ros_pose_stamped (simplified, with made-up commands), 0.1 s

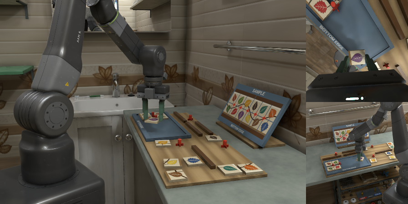R 463 26 928, -1 0 -100, 48 -88 -1, 50. Base. Camera -188 -773 1215, 62 76 -22, 77 -63 -1
pose: {position: {x: 0.4633, y: 0.0256, z: 0.9276}, orientation: {x: -0.969, y: -0.247, z: 0.005, w: 0.001}}
gripper: {position: 0.0497}
base: {forward: 0.0000, left: 0.0000, turn_left: 0.000}

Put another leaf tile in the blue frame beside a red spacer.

pose: {position: {x: 0.4944, y: 0.0745, z: 0.9249}, orientation: {x: -0.925, y: -0.379, z: 0.002, w: 0.003}}
gripper: {position: 0.0485}
base: {forward: -0.0001, left: -0.0001, turn_left: 0.000}
